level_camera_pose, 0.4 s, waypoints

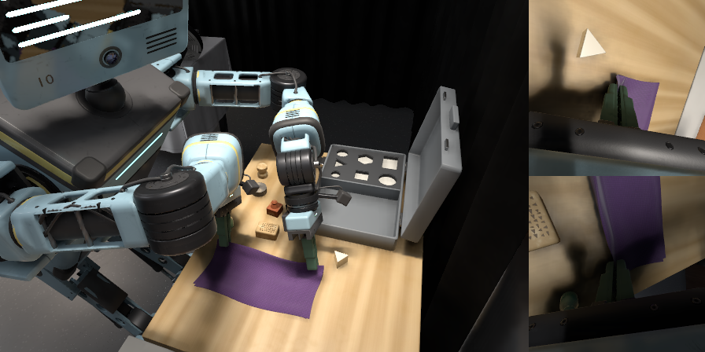R -132 636 555, 0 89 -46, -32 -44 -84, 2. L 60 637 482, 12 87 -48, -33 -43 -84, 2. Base. Camera 667, -4 63 77, 100 7 0
R467659389500589454468456416002 L515659371512587452467457416002 B500500500

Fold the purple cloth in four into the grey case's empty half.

R468661392500588453468455417005 L516661374512586451467457416001
